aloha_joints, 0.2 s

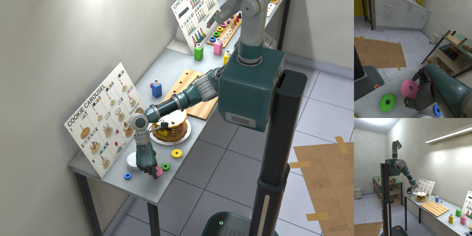R joints 33 8 -61 71 70 -79 -67, 363 116 46, -18 -10 -98, -44 90 -1, 31, tips 15 15 124, 15 77 125, 7 44 68, -9 40 60, -20 39 54. Torso joints 869. Base. Camera -202 1114 1530, 29 -63 -72, -92 -40 -2
[0.567, 0.132, -1.060, 1.243, 1.223, -1.377, -1.165, 0.32, 0.015, 0.015, 0.124, 0.015, 0.077, 0.125, 0.007, 0.044, 0.068, -0.009, 0.040, 0.060, -0.020, 0.039, 0.054, 0.869, 0.000, 0.000, 0.000]

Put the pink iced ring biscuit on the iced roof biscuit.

[0.582, 0.227, -1.011, 1.384, 1.261, -1.440, -1.094, 0.17, 0.016, 0.023, 0.123, 0.016, 0.069, 0.124, 0.007, 0.044, 0.066, -0.009, 0.040, 0.058, -0.020, 0.039, 0.053, 0.869, 0.000, 0.000, 0.000]
